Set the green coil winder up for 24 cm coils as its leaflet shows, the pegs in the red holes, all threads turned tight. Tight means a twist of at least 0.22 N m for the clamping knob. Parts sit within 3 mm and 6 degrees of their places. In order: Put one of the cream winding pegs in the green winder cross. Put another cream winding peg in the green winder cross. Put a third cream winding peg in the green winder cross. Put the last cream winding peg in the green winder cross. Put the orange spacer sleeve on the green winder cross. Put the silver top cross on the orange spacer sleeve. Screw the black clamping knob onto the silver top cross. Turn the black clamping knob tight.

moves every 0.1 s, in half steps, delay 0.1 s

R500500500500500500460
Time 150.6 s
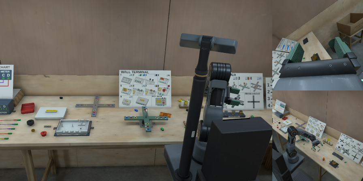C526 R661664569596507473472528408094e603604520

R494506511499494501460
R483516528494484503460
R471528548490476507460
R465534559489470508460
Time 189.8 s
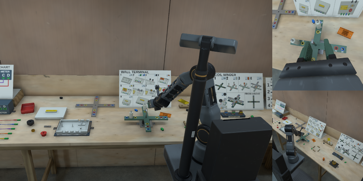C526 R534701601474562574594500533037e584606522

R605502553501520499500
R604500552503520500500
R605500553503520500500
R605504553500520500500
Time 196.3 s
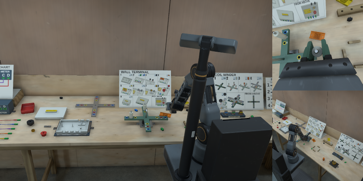C526 R565713612493559580600500509024e587610534

R447508449500490500500
R462506464500494500500
R482504481
R494500494500498500500
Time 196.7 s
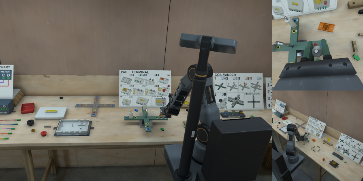C526 R555714601488559580599500514024e583609530

hold
hold
hold
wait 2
R490510521
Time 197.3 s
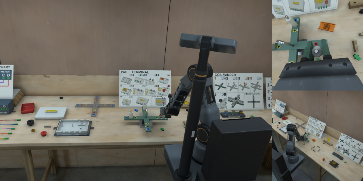C526 R554714601488559580599500515024e583609529

R480520539
R478522544
R483518537
R491514520
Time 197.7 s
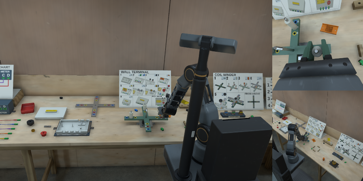C526 R550718609488559580599500515024e578614537

R496514507
R500512500
R500514500
R500518500
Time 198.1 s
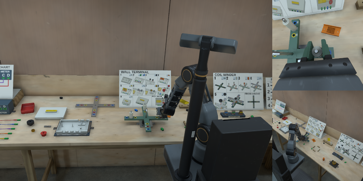C526 R550721610488559580599500515024e577615539

R500520500
R500512500
hold
hold
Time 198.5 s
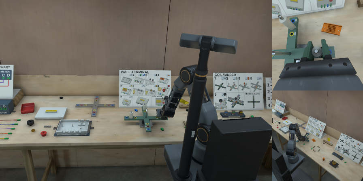C526 R550723610488558580599500515024e575617541

R500506500499500501514
hold
hold
hold
hold
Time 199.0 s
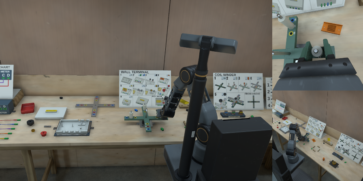C526 R550724610488559580599501515038e575617541

hold
R502486490
R503460475
R520444461500502497500
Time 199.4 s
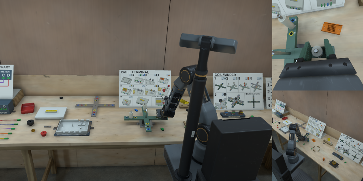C526 R550722609487559580599501515038e577614537

R543446452499506493500
R570464463494512491500
R596490484490522490500
R610506513487530490500
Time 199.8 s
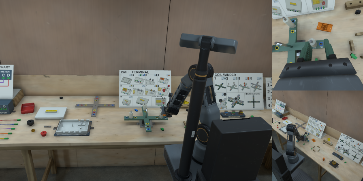C526 R558713601493560579599497511038e585608527

R607508541490534493500
R601502558494534494500
R598502563493532496500
R597502568494532497500
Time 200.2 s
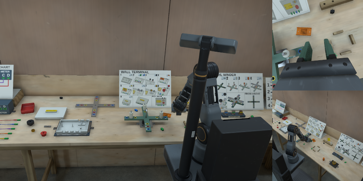C526 R584713610517566573599491485038e591609532

R594504570497530500500
R591504573499528501500
R588504573497524503500
R587506577499522504500
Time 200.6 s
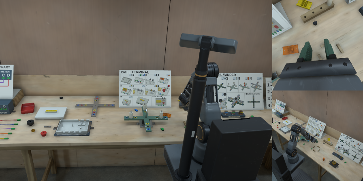C526 R601714623530568567594491468038e595612539

R581510580500520503500
R575512583503516503500
R571514587504514504500
R567514588506512506500
